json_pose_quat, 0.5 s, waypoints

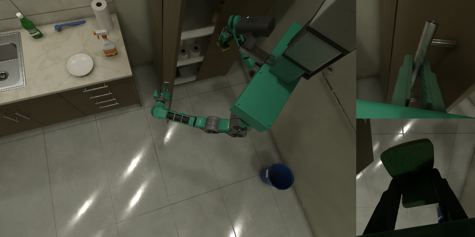R 385 -371 119, 0 0 -100, -37 -93 0, 46. L 533 204 135, 43 -89 -16, -90 -44 0, 12. Base. Camera 169 707 1392, 10 -27 -96, -80 -60 9
{"right": {"position": [0.385, -0.371, 0.119], "rotation": [0.001, 0.982, -0.190, 0.000], "gripper": 0.046}, "left": {"position": [0.533, 0.204, 0.135], "rotation": [0.345, 0.644, -0.404, 0.551], "gripper": 0.012}, "base": [0.000, 0.000, 0.000]}

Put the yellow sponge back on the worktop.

{"right": {"position": [0.386, -0.370, 0.118], "gripper": 0.044}, "left": {"position": [0.551, 0.255, 0.135], "rotation": [0.322, 0.659, -0.377, 0.565], "gripper": 0.000}, "base": [-0.032, -0.008, -0.068]}
